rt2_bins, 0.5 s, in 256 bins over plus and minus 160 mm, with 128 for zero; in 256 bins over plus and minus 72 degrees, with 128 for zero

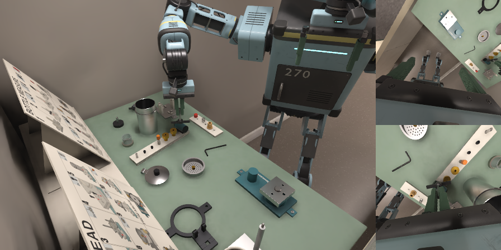R 410 -442 136, 0 0 -100, 45 -89 0, 7. L 432 -16 400, 0 0 -100, 0 -100 0, 110. Camera 1119 -110 666, -73 -31 -61, -37 93 -3

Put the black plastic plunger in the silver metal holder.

0 99 104 132 128 129 103 255 128 128 128 128 128 128 0
